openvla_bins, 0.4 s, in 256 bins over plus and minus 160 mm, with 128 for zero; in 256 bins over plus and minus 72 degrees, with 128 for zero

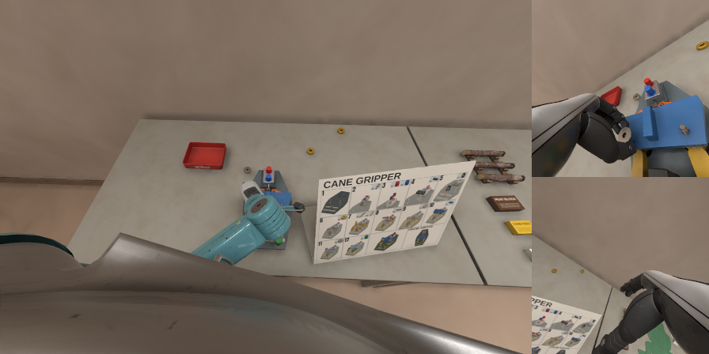R 450 -103 219, 0 54 84, 26 -81 52, 96, tips 15 -12 123, 21 106 124, 4 106 125. L -40 80 607, -5 45 89, 47 80 -38, 26, tips 16 -25 125, 24 -65 126, 6 -65 125. Base. Head 15 57. Camera 1426, 0 -54 -84

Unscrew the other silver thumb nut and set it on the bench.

128 128 128 128 128 128 255 128 128 128 128 128 128 128 128 128 129 124 123 127 171 196 100 127 133 128 128 122 128 128 124 128 128 128 128 128 128
